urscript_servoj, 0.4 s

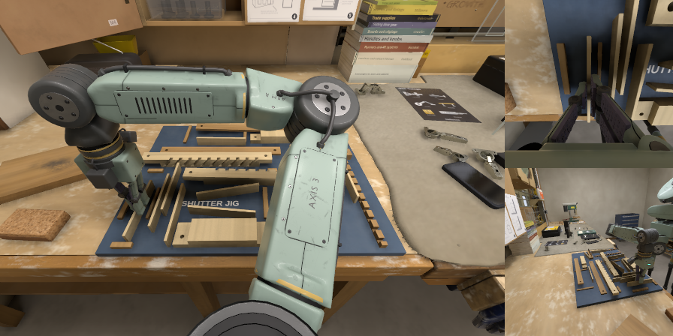R joints 24 110 -73 118 116 -95 -81, 523 253 50, 0 0 -100, -2 -100 0, 5. Torso joints 598. Base. Head 0 44. Camera 238 0 431, 72 0 -69, 0 -100 0
servoj([0.4201, 1.9260, -1.2691, 2.0628, 2.0293, -1.6524, -1.4065])
rq_move(244)
set_torso([0.598])
set_base([0.000, 0.000, 0.0000])
set_head([0.0010, 0.7671])

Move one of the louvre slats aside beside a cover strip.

servoj([0.4117, 1.9588, -1.2337, 1.9808, 2.0670, -1.7017, -1.4537])
rq_move(255)
set_base([0.000, 0.000, -0.0002])
set_head([0.0022, 0.7669])
